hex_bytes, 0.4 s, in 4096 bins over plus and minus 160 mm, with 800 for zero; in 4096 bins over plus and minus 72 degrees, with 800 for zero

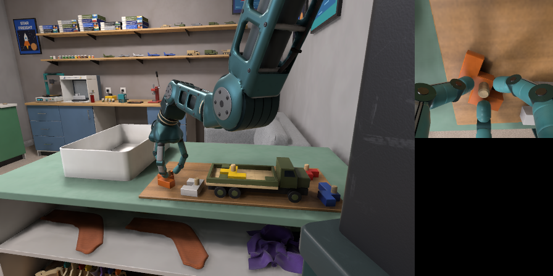R -122 280 676, 0 100 0, 73 0 -68, 28, tips 0 -23 152, 19 11 153, -20 11 153. Base. Camera 329, 0 26 97, 100 1 0

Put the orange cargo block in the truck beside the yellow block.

800800800800800800D5B8008278007DB7E28008257E2800800800800
